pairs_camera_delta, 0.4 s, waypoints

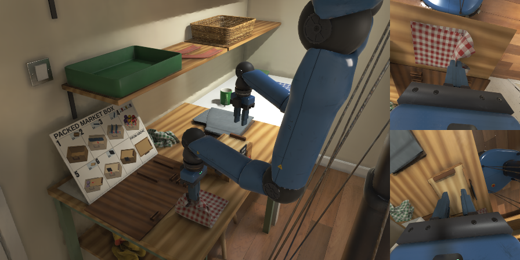R 198 -40 1335, -1 88 48, 69 35 -64, 30. L -3 224 1056, 0 87 50, -52 42 -74, 3. Base. Camera 815, 0 -88 -48

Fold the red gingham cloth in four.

R: position x=+0 y=+0 z=+0 | L: position x=+17 y=-5 z=+29 rotation rx=-4.4 ry=-1.2 rz=+2.1 grip=+1 | base forward=+0 left=+0 turn_left=+0.0
